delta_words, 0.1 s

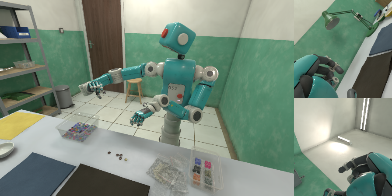R -183 232 504, 53 29 -80, 32 -94 -12, 17, tips 10 12 82, 10 50 83, 4 29 49, -7 26 44, -14 25 39. L -39 357 458, -39 85 -35, 64 53 56, 16, tips 10 -13 72, 11 -49 73, 4 -29 49, -7 -26 44, -14 -26 39. Camera 522, 2 44 90, 100 -4 0

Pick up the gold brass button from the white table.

R down 21 tipaway 0 open 1t500499500i500500500m500500501r500500499l501500501 L right 1 down 22 open 1t500500500i500501500m500500501r501500500l500500500
